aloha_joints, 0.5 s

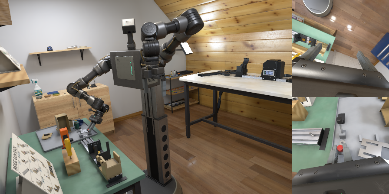R joints 62 23 -131 120 -69 -98 13, 395 -210 897, 76 5 -64, 7 -100 0, 17. L joints -4 123 9 120 -75 30 128, 354 513 1282, 0 0 -100, 0 100 0, 110. Torso joints 899. Base. Camera 1020 1196 1527, -64 -72 -27, -73 68 -9
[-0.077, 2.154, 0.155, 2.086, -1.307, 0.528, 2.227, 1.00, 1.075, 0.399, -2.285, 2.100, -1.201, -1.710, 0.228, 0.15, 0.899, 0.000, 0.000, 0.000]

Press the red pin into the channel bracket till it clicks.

[-0.081, 2.153, 0.153, 2.080, -1.306, 0.527, 2.222, 1.00, 1.072, 0.554, -1.969, 2.230, -0.995, -1.613, -0.287, 0.08, 0.899, 0.000, 0.000, 0.000]
